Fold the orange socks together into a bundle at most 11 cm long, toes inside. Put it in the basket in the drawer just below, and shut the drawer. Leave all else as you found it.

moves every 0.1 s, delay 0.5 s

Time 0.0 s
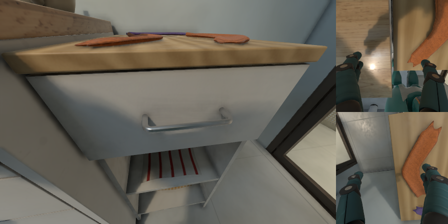C536 R554483330500600500400500493126t500425646i512574647m488574647e615435287 L453482305500600500600500508126t500575645i512426647m488426647e383436278

hold
R500497500 L500497500
R500491500e500502502 L500491500e501502503
R500483500501500500500e500501504 L500484500501500500500e502501505
R501477500e499495503 L500478500e502494503
R500473499e498490502 L500474499e503489502
R500474499500500500500e497487501 L500474499501500500500e503485501
R500477500501500500500e498484499 L500477500e503484498
R500478500e497484499 L500478500e502483497
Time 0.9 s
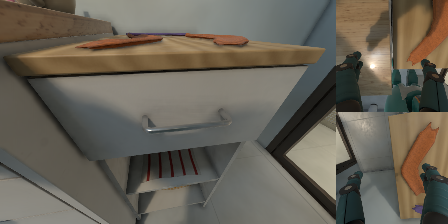C536 R554482330500600501400500493126t500425646i512574647m488574647e615438287 L453480304500600501600500508126t500575645i512426647m488426647e384440278

R500479500e497484498 L500479500e503482496
R500479499e497483497 L500479500e503481495
R500477500e496481496 L500478500e503480494
R500480500e496483496 L500480499e503481493
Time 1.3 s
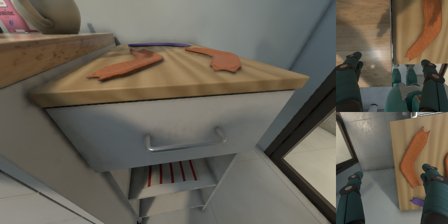C536 R554480328500600501400500493126t500425646i512574647m488574647e614443287 L453479303500600502600499508126t500575645i512426647m488426647e385444277

R500483500e495486495 L500482500e503483492
R500487500e494488494 L500486500e504484491
R500492501499500500500e493490494 L500491501499500500500e504487490
R500501501498500500500e494501498 L500500502498500500500e504498495
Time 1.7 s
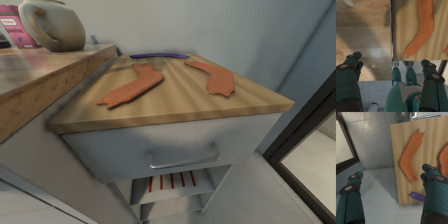C536 R554482327500600502400500493126t500425646i512574647m488574647e613447284 L453481301500600502600499508126t500575645i512426647m488426647e386448274

R500506502e497507502 L500505502e502505500
hold
hold
hold
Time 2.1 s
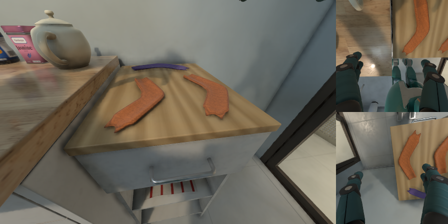C536 R554488325500600501400500493126t500425646i512574647m488574647e610453280 L453487300500600502600500508126t500575645i512426647m488426647e388452268

hold
B501498506
R500499500 B502494519
B504489535
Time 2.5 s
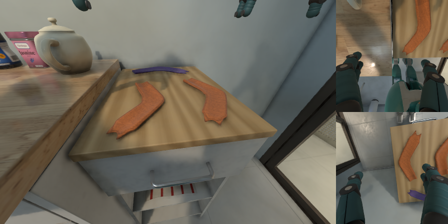C536 R554491326500600500400500493126t500425646i512574647m488574647e609456280 L453489300500600500600500508126t500575645i512426647m488426647e389454268

B506485549
B508482559
B509480566
B509480567
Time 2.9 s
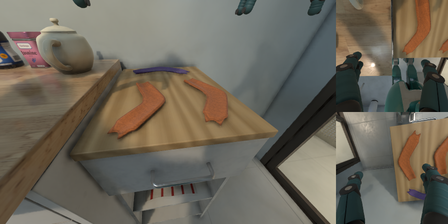C536 R554491326500600500400500493126t500425646i512574647m488574647e610456280 L453489300500600500600500508126t500575645i512426647m488426647e389454268

B508481565
B507482558
B506486546
B504491531
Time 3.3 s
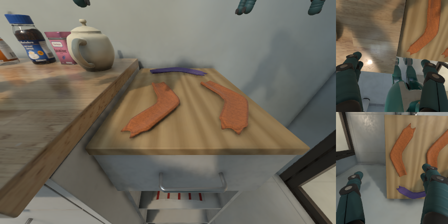C536 R554491326500600500400500493126t500425646i512574647m488574647e610456277 L453489300500600501600500508126t500575645i512426647m488426647e389454271

B502496516
hold
hold
hold
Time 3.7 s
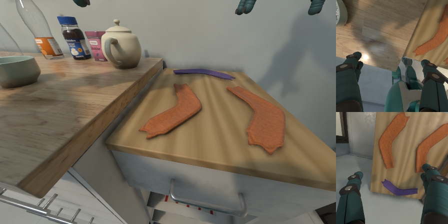C536 R554491326500600500400500493126t500425646i512574647m488574647e609456280 L453489300500600501600500508126t500575645i512426647m488426647e388454268

hold
hold
hold
R501503502500507500500t500501500i500499500m500499500e502496498 L516504496500497500500t500498500i500502500m500502500e508492506
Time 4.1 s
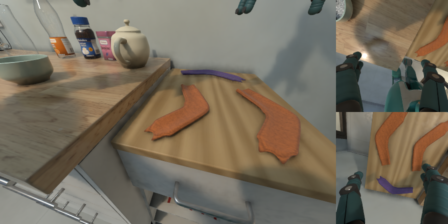C536 R554490326500600500400500493126t500425646i512574647m488574647e610456280 L453489300500600500600500508126t500575645i512426647m488426647e389454268

R503507504500514500500t500510500i500490500m500490500e503491497 L534508493500493500500t500490500i500510500m500510500e518483512
R505510506500519500500t500512500i500488500m500488500e503489496 L545510491500491500500t500488500i500512500m500512500e527484518
R506510507500522500500t500511499i500489499m500489499e503492496 L549510490500490500500t500489500i500511500m500511500e533493521
R505512508500524500500t500508499i500490499m500490499e502499498 L550511489500489500500t500492500i500511500m500511500e538499523
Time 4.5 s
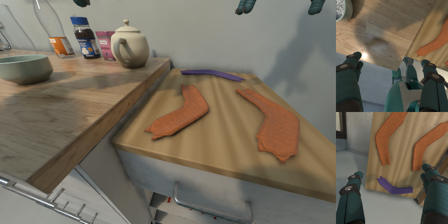C536 R554490326500600500400500493126t500425646i512574647m488574647e610456280 L453489300500600500600500508126t500575645i512426647m488426647e389454268

R505512508500525500500t500506500i500489500m500489500 L550511490500489499500t500494500i500511500m500511500
R505513507500525500500t500506500i500488500m500488500 L550512490499489499500t500495500i500511500m500511500
R506512508500525500500t500506500i500488500m500488500 L550511490500489500500t500494500i500511500m500511500
R506512508500525500500t500507500i500488500m500488500 L549511489500489500500t500493500i500511500m500511500
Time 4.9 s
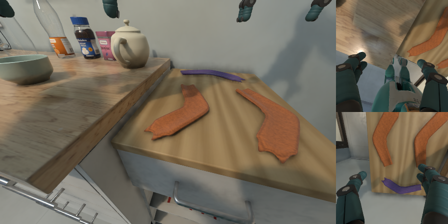C536 R556494328500600500401500515111t500435646i512563647m488563647e610453279 L468492297500600500598500518111t500565646i512437647m488437647e396449273

R506512507500525500500t500508500i500488500m500488500 L550511489500490499500t500492500i500511500m500511500
R506512507500525500500t500508500i500488500m500488500 L550511490500490499500t500492500i500511500m500511500
R505513508500525500500t500509500i500488500m500488500 L551511489500489500500t500491500i500512500m500512500
R505515508501525500500t500509500i500489500m500489500 L550511489500489500500t500491500i500512500m500512500
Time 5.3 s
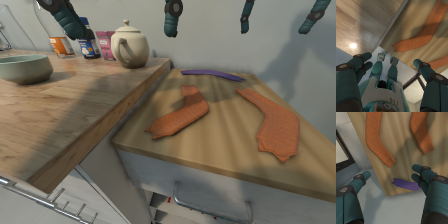C536 R559500331500600500416500555087t500445646i512548647m488548647e611454279 L493498292499600500593501536088t500556646i512451647m488451647e419450285

R506516507501524500500t500509500i500495500m500495500 L549511490500490499500t500491500i500505500m500505500
R505520506500522500500t500511500i500496500m500496500e501505500 L550511490500490499500t500489500i500505500m500505500
R504524506500520500500t500512500 L550513489500490499500t500488500
R502524504500513500500t500503499i500496499m500496499 L543521490501490500500t500497499i500505499m500505499
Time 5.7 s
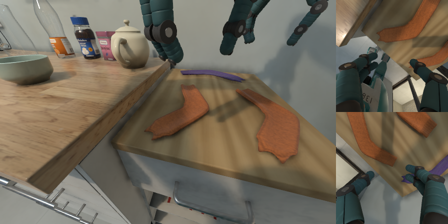C536 R561506335500600499443501582063t500454646i512534647m488534647e611457280 L515503287499600500586501551065t500546646i512464647m488464647e440451288

R501522501500506500500t500512497i500489497m500489497 L534528493501491500500t500488496i500512497m500512497
R500518500500503500500t500503500i500498500m500498500 L519531496500494499500t500496499i500502499m500502499
R499513500501502500500t500511498i500494499m500494499 L506529498500496499500t500489498i500506499m500506499
R499506500t500499502i500506502m500506502 L500517500t500501501i500494501m500494501
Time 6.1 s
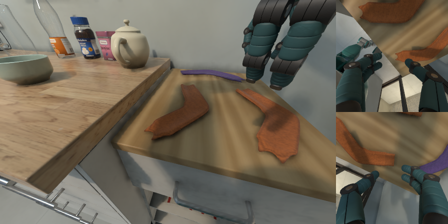C536 R563514338500600500474500597044t500466646i512528647m488528647e611460280 L537509283500600499577501564045t500534646i512472647m488472647e462453286

Rt500498501i500505501m500505501 Lt500502501i500495501m500495501
L500500500
R500500500 Lt500502501
R500503500 L499502500
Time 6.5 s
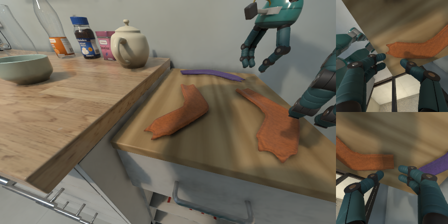C536 R563522338500600500481500598031t500474644i512522646m488522646e611464280 L546521281499600500570500572031t500526644i512478645m488478645e471459284

R499513498500501500500 L497513501
R498524497500502500500 L496525501500501500500
R499527497 L497527500
R499524498500501500500 L498523500
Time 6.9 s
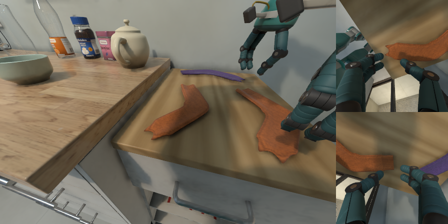C536 R563523338500600500481500598037t500473645i512527647m488527647e611464280 L547523281500600500570500572037t500527645i512474646m488474646e471460284

R500520499 L500520500
R500517500 L500517500
R500510500 L500510500
hold
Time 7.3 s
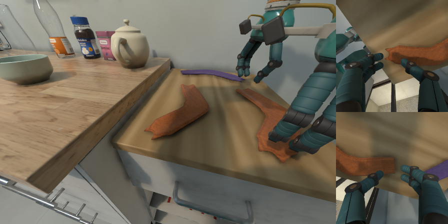C536 R563531337500600500483500599037t500472645i512527647m488527647e611468279 L545531281500600500570500571037t500528645i512473646m488473646e471464284

hold
hold
R500502501 Lt500501500
R500503501
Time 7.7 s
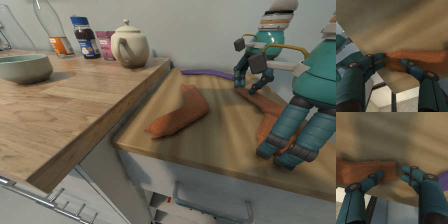C536 R563538336500600500483500599037t500472645i512527647m488527647e611471279 L545538281500600500570500571037t500527645i512473646m488473646e471468284

Lt500502501
hold
hold
R501502500
R501503500 Lt500502501
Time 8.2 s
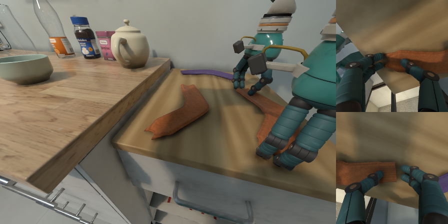C536 R563539337500600500483500599038t500472645i512527647m488527647e611472279 L545538281500600501570499571037t500527645i512473646m488473646e471468284

R500503500
hold
Rt500499501 Lt500502501
hold
Rt500503501i500496500m500496500 Lt500497501i500504500m500504500
R501503499t500505500i500495500m500495500 L501502501t500496500
R501502497t500505500i500495500m500495500 L502502502t500495500i500504500m500504500
R501502497t500505500i500495500m500495500 L502502503t500495500i500504500m500504500
R501502497t500505500i500495500m500495500 L502502502t500495500i500504500m500504500
R501502497t500505500i500495500m500495500 L502502502t500496500i500504500m500504500
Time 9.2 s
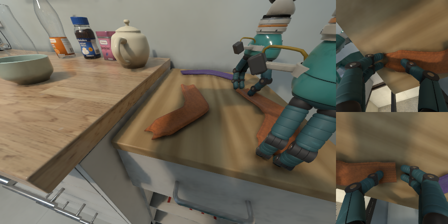C536 R563539337500600500483500599037t500473646i512526647m488526647e611472280 L545538281501600501570499571036t500527645i512474646m488474646e471468284

R501502497t500505500i500495500m500495500 L502502502t500496500i500504500m500504500
R501502497t500505500i500495500m500495500 L502502502t500496500i500504500m500504500
R501502497t500504500i500495500m500495500 L502502503t500496500i500504500m500504500
R501502497t500504500i500495500m500495500 L502502503i500504500m500504500
